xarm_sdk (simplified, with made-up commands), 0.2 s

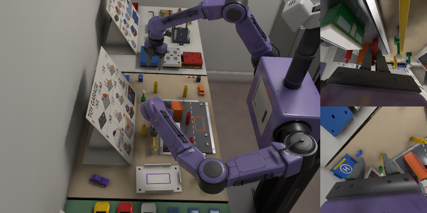R 538 -339 124, 1 0 -100, -88 48 0, 52. L 472 -79 56, -32 -59 -74, 88 -48 1, 17. Base. Camera 549 908 1058, -3 -72 -69, -100 -1 6
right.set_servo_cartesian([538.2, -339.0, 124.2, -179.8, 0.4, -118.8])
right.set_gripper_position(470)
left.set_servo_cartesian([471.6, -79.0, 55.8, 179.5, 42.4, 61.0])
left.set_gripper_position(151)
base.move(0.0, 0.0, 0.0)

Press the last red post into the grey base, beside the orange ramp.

right.set_servo_cartesian([539.5, -339.5, 123.0, -180.0, 0.3, -118.8])
left.set_servo_cartesian([472.0, -79.5, 47.7, 179.9, 42.0, 61.2])
left.set_gripper_position(0)
base.move(-0.1, 0.0, 0.0)
